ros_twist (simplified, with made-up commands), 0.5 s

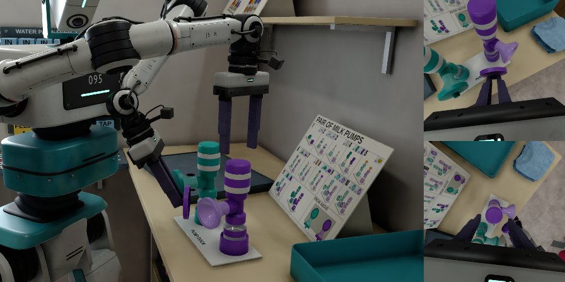R 484 86 267, -1 -1 -100, -39 -92 1, 78. L 358 30 129, 45 20 -87, 40 -92 0, 15. Base. Camera 854 -841 529, -41 88 -25, 90 43 3

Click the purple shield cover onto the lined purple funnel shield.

right_twist: {linear: {x: 0.001, y: 0.002, z: -0.021}, angular: {x: 0.00, y: 0.01, z: 0.02}}
right_gripper: {position: 0.078}
left_twist: {linear: {x: 0.001, y: 0.000, z: 0.000}, angular: {x: 0.00, y: 0.00, z: 0.00}}
left_gripper: {position: 0.007}
cmd_vel: {linear: {x: 0.000, y: 0.000}, angular: {z: 0.000}}
